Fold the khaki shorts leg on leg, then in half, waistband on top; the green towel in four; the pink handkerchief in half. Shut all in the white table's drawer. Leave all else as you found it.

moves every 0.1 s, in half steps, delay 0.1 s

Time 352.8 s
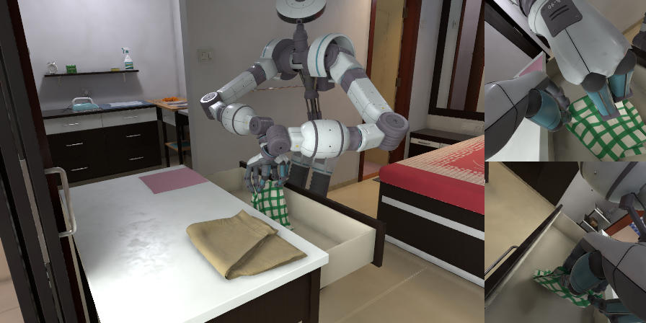C518 R533632585491599494551500414002t522549651i528571654m507571654e461565702 L512634570491599491562499422000t523449652i533431654m506431653e640577569

R477522537 L477522537
R480520532 L481520531
R487514523 L488514521
R494510513 L493510514
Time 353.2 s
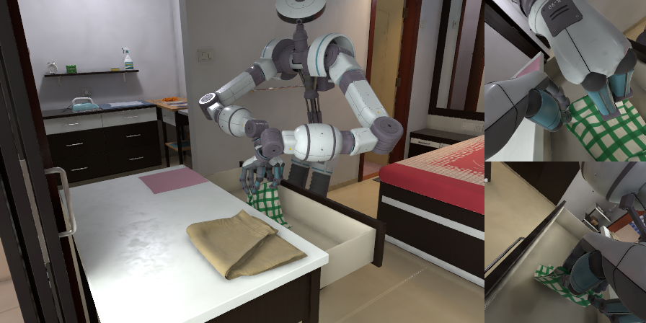C518 R528636592491599494551500414002t522549651i528571654m507571654e458567711 L508638578491599491562499422000t523449652i533431654m506431653e636581571

R497504505 L497504505
hold
hold
hold
hold
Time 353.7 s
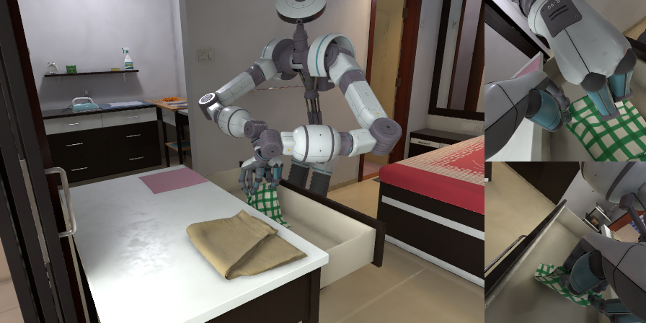C518 R527637593491599495551500414002t522549651i528571654m507571654e458568713 L507639579491599491562499422000t523449652i533431654m506431653e635583572

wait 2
R497496505 L495496507
R494492513 L493492514
R486486524e483486525 L485486526
R481482535e478482536 L481482535
R473482542e476482542 L474482541
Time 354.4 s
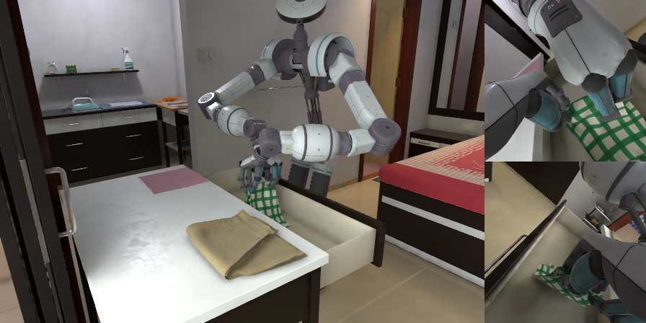C518 R526635595491599495551500414002t522549651i528571654m507571654e456567715 L506638581491599491562499422000t523449652i533431654m506431653e634583572

R475486543e478486546 L475486543
R473492542e480488547 L475492543
R473492542e480488547 L474494541
R475496543e482488548 L473496542
